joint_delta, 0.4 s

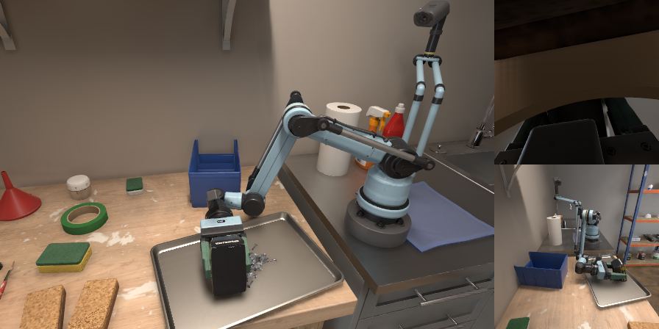R joints -27 72 159 84 105 88, 236 353 65, -68 73 -10, -73 -68 0, 71. Camera -12 715 545, 44 -76 -48, -86 -51 3

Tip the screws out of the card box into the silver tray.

R476556463578473523497
